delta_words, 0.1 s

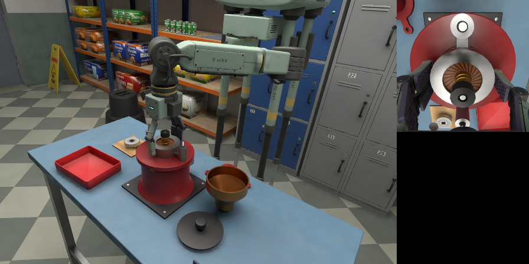R -76 360 598, 0 100 0, -65 0 -76, 83. Camera 512, 2 47 88, 100 -5 0

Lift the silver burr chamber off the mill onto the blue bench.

R down 1 close 10
